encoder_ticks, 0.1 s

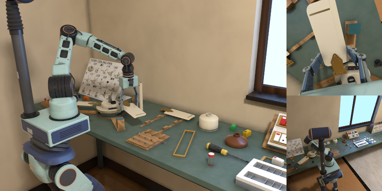R joints -52 54 -80 121 65 66 48, 440 -34 109, 4 6 -100, -95 32 -2, 84. Torso joints 321. Base. Camera -651 -1167 689, 69 65 -31, 67 -74 -3
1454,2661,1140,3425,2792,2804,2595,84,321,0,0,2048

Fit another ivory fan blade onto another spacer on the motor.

1329,2659,1085,3500,2780,2800,2700,80,319,0,0,2048
